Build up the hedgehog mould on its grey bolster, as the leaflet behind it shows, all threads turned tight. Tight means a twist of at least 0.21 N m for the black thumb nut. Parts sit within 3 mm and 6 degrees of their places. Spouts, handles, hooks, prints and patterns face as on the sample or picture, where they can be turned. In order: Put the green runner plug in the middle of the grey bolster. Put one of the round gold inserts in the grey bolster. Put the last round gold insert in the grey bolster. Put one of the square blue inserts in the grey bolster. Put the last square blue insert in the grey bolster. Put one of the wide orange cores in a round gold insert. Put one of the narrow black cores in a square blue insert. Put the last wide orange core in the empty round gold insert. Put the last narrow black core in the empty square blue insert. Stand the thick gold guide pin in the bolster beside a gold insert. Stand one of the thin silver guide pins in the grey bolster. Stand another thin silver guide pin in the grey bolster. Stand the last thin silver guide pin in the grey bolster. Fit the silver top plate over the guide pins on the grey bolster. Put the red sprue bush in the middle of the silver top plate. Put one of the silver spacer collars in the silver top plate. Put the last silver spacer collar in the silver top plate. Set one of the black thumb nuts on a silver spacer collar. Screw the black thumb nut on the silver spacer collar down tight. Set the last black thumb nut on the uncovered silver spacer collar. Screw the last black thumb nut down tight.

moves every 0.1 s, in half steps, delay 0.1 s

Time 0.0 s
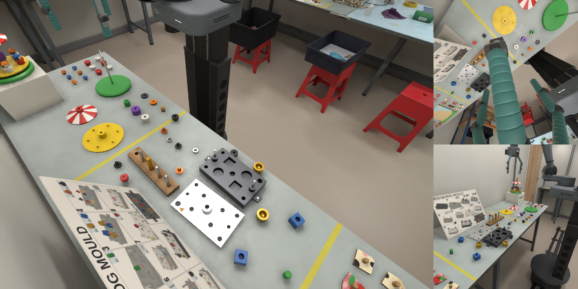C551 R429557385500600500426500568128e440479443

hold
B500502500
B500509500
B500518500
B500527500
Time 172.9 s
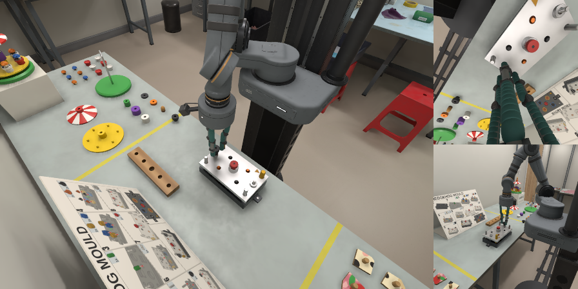C551 R504639360500600501549501413028e509514389

R500500497499610502500
R500500497500610500500
R500500497500610500500e503506508
R500500497499610502500
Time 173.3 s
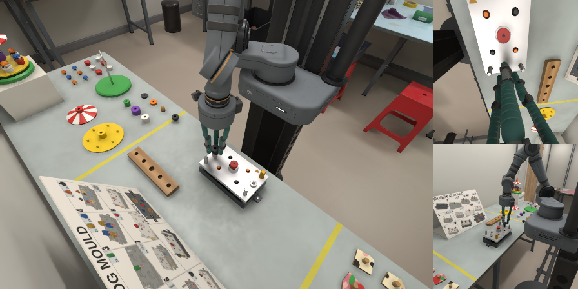C551 R504639360500600501471501404028e509515390

R500500497499610502500
R500500497500608500500
R500500497500608500500
R500500497500608500500
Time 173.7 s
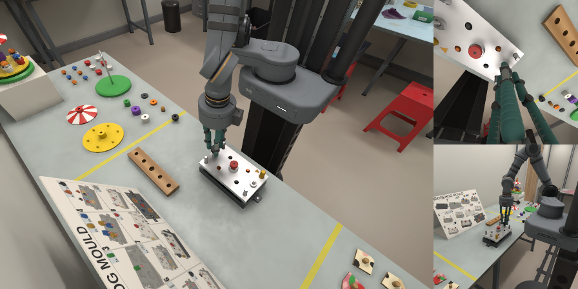C551 R504639360500600501410500456028e510516391

R500500497500608500500
R500500497500608500500
R500500497500608500500e504510511
R500500497500608500500
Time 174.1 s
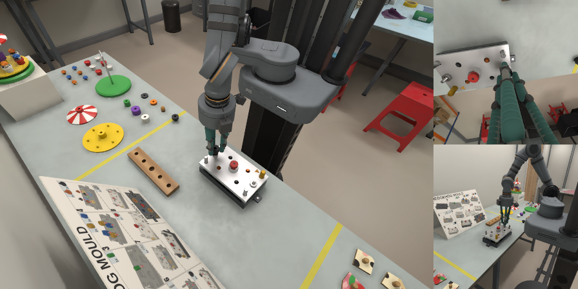C551 R504639360500600501406500535028e510517392

R500500497499608502500
R500500497500608500500
R500500497500608500500
R500500497500608503500
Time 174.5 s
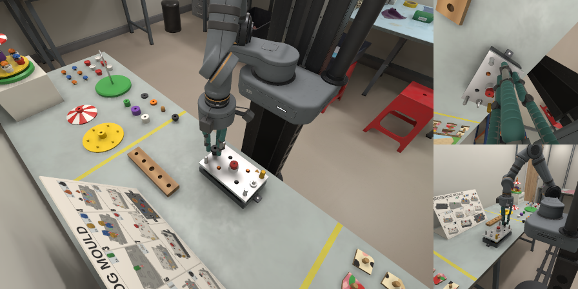C551 R504639359500600501461500592028e511518394

R500500497499608502500
R500500497499608502500
R500500497500608500500
R500500497499608502500e510510513
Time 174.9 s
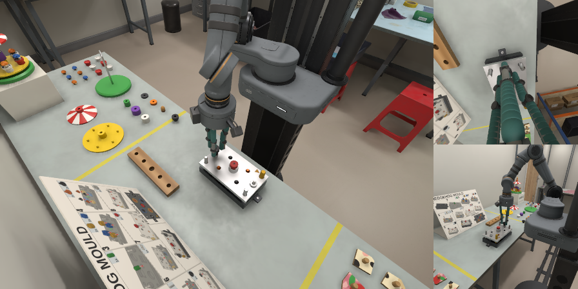C551 R504639359500600501531499595028e511518394

R500500497499608502500
R500500497499608502500
R500500497500604500500
R500500497500590500500
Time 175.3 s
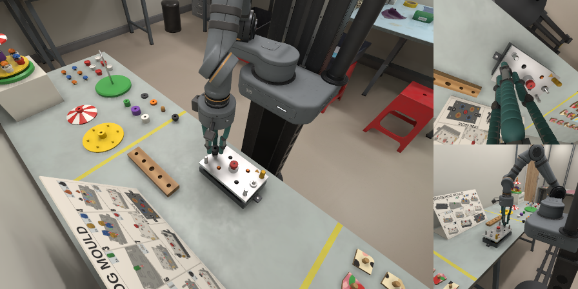C551 R504639359500600501594499534028e512520397

R500500497500566503510
R500500497500516500506
R500500497500468500500
R500500500500428500500
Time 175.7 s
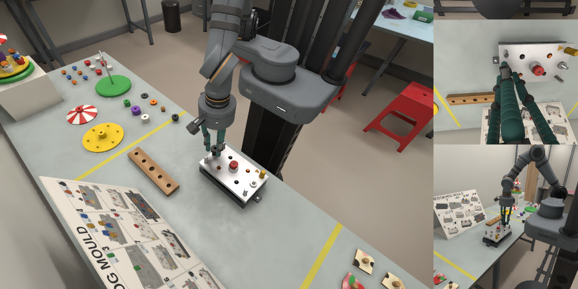C551 R504639359500600500600500504034e513521397

R502500501500402500500
R502500501500392500500
R500500500500392500500
R500500500500390500500
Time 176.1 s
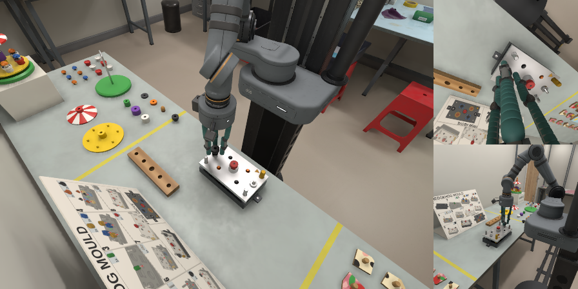C551 R505639359500600500573500569034e512519395

R500500500500390500500e497496495
R500500500500390500500
R499500502502390501500
R500500500502392501500
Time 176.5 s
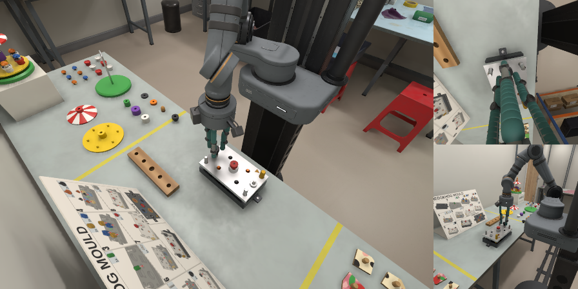C551 R505639359500600500499500600034e511518394

R500500500501392498500
R500500500501392498500e497500495
R500500500500390500500
R500500500500390500500
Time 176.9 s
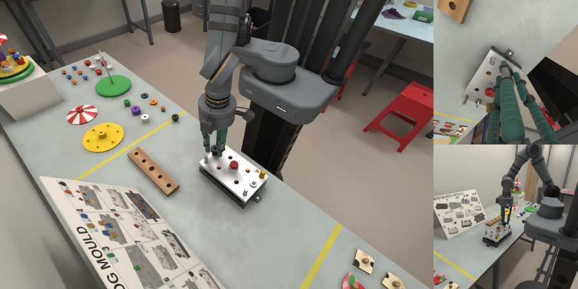C551 R504639359500600501426499567034e510517392

R500500500500390500500
R500500500501390498500
R500500500501392498500
R500500500500392500500
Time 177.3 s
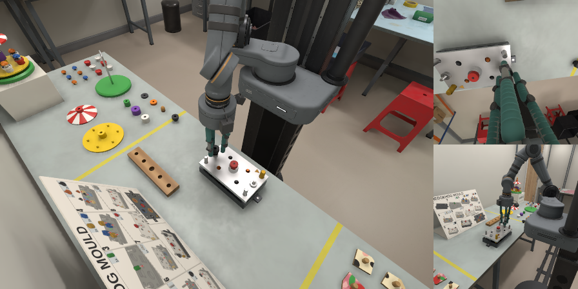C551 R504639359500600501400500491034e510516391

R500500500500390500500
R500500500500390500500e500500497
R500500500500392500500
R500500500500392500500
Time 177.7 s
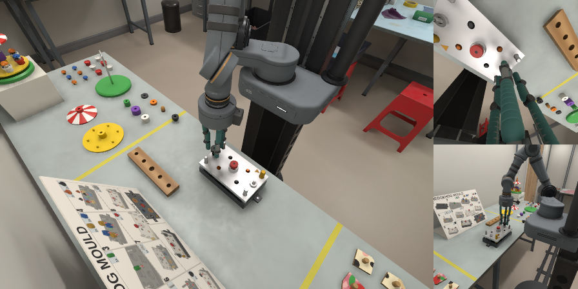C551 R504639359500600500439500421034e509515390

R500500500500390500500
R500500500500390500500
R500500500500390500500
R500500500500392500500
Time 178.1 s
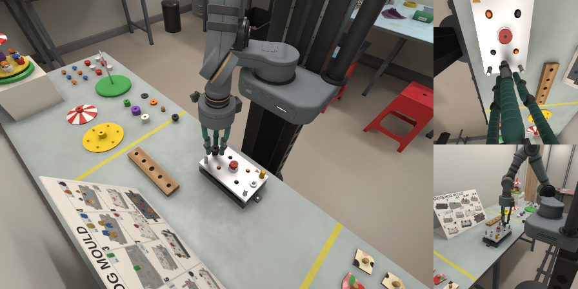C551 R505639359500600500506500400034e509514389

R500500500500396500488
R500500500500416500500
R500500500500438500500e502500501
R500500497499468502500
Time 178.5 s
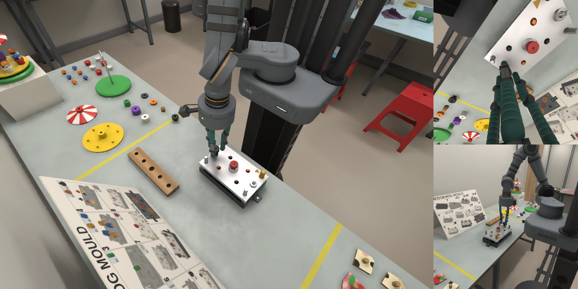C551 R504639360500600501576500434030e509514388

hold
R500500497500498500492
hold
hold
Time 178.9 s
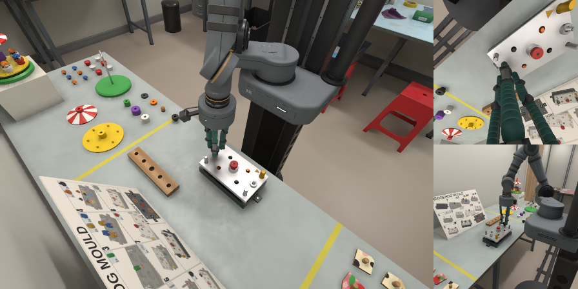C551 R504639359500600501582500442029e509514388

hold
R500500497500528500500
R500500497500558500500
R500500497499584502500
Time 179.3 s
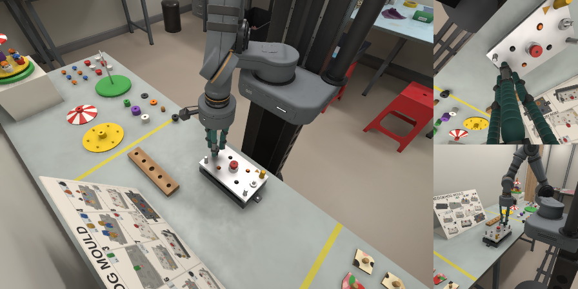C551 R504639359500600501568501427029e509514388

R500500497499600502500
R500500497500608500500
R500500497500610500500
R500500497499610502500
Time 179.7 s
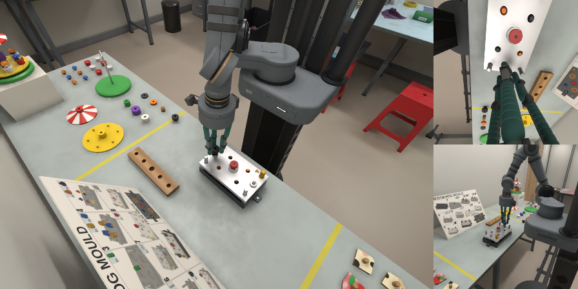C551 R504639359500600501498501400028e509514388

R500500497499610502500
R500500497500610500500e505512512
R500500497500608500500
R500500497499608502500
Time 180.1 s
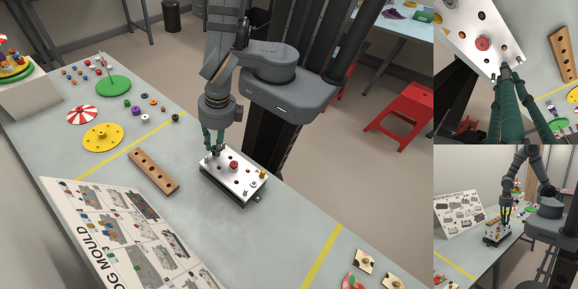C551 R504639360500600501426501433029e509516390

R501500496499610502500
R501500496499608502500
R500500497499608502500
R500500497499608502500
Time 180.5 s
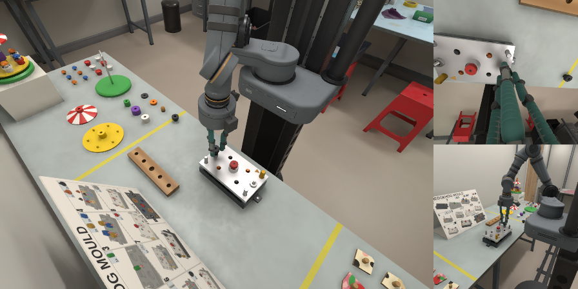C551 R504639360500600501400500508028e510516391

R500500497499608502500e505508510
R500500497499608502500
R500500497499606502500
R500500497499608502500
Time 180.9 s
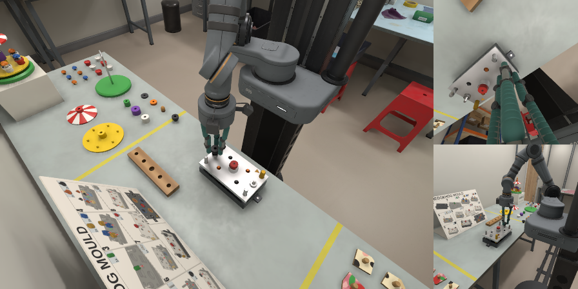C551 R504639360500600501437500578028e510517393

R500500497499608502500
R500500497500608503500
R500500497502608501500
R500500497500608500500e505512510
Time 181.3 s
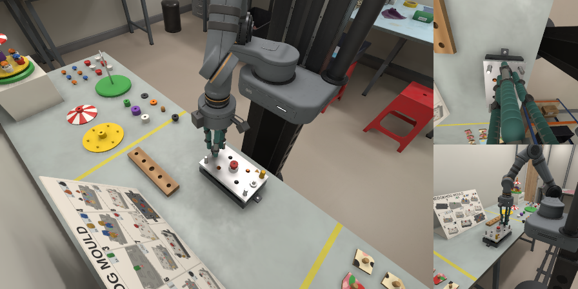C551 R504639359500600501513499599028e511518394

R500500497499610502500
R500500497499608502500
R500500497499608502500
R500500497499608502500
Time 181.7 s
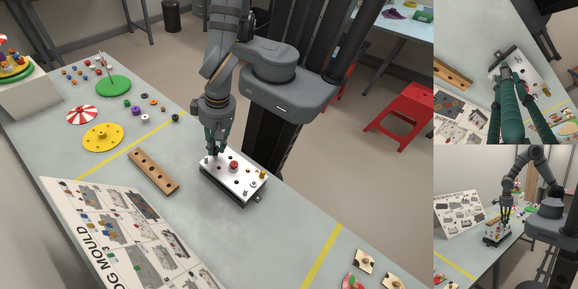C551 R504639359500600501581499558028e512520396

R500500497500604500500
R500500497500590500500
R500500497500566500510
R500500497500516500505
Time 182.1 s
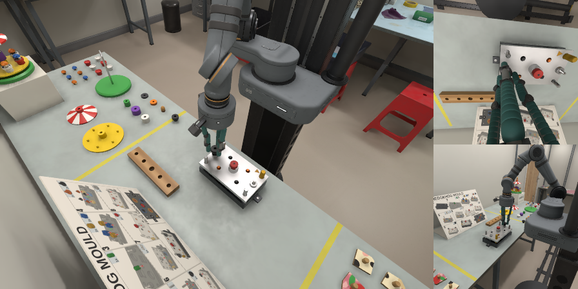C551 R504639359500600500600500496030e512521397

R500500497502468501500
R502502501502428501500
R502500501500402500500e500500497
R499500502500392500500
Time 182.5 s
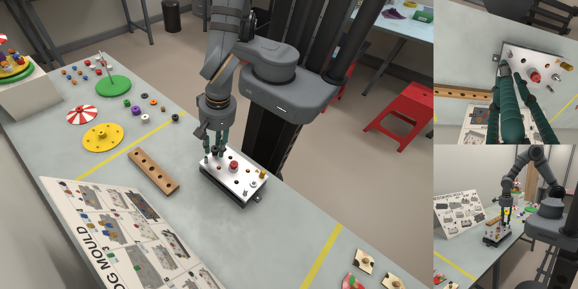C551 R505639359500600501591500541039e512520396

R499500502500390500500
R500500500500390500500
R500500500501392498500
R500500500501392498500
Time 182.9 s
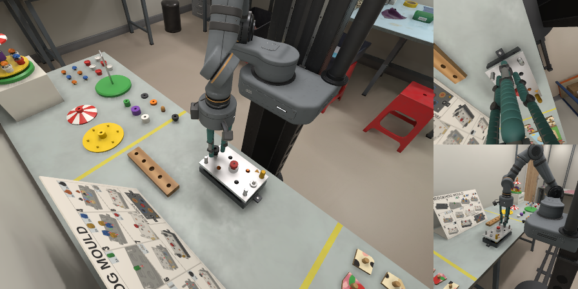C551 R504639359500600501532499595034e511519394

R500500500500390500500
R500500500500390500500
R500500500500392500500
R500500500501392498500e498500499
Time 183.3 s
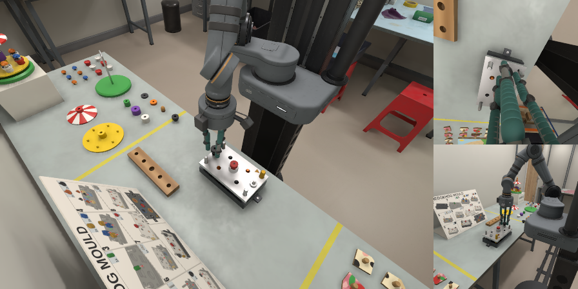C551 R504639359500600500452500588034e510517392

R500500500501392498500
R500500500500390500500
R500500500500390500500
R500500500500390500500
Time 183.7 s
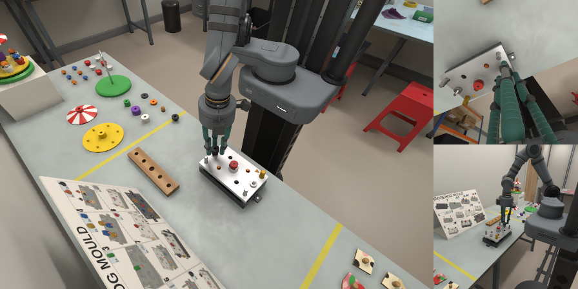C551 R504639359500600500403500524034e510517392

R500500500500392500500
R500500500500392500500
R500500500500390500500
R500500500500390500500
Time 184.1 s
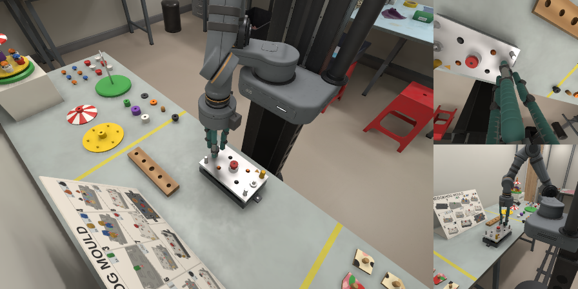C551 R504639359500600500416500446034e509515390

R500500500502390501500
R500500500502392501500
R500500500501392498500e498500499
R500500500500390500500
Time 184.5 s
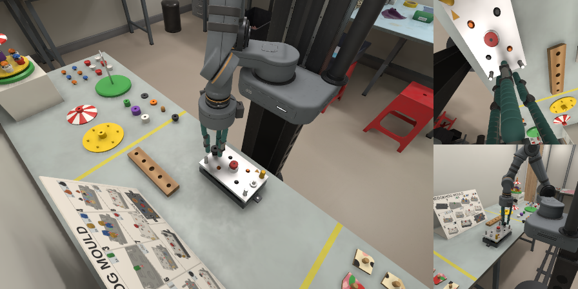C551 R504639359500600501483501402034e509515389

R500500500500390500500
R500500500500390500500
R498500499500396500488
R500500500500416500500
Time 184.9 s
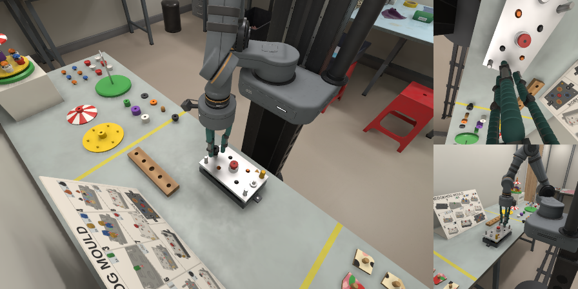C551 R504639359500600500560500420033e509514388

R500500500500440500500
R500500497500466500500
hold
R500500497499500502492
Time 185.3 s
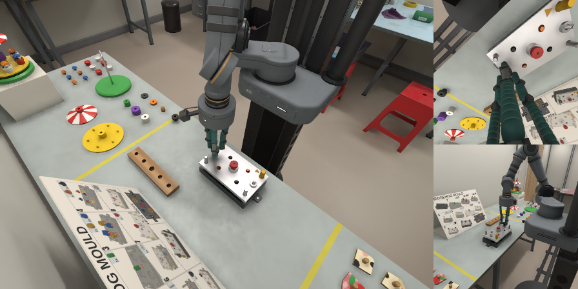C551 R504639360500600501580500440029e509514388

hold
hold
R500500497500528500500
R500500497500558500500
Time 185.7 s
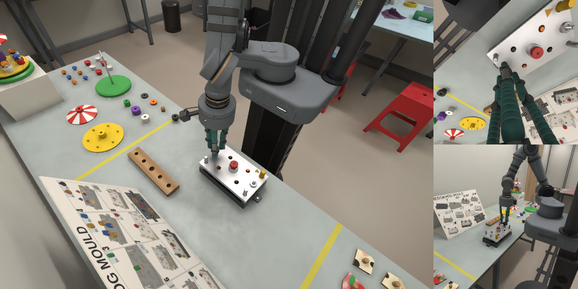C551 R504639360500600501575501434029e509514388

R500500497499582502500e502504507
R500500497499600502500
R500500497499608502500
R500500497499610502500
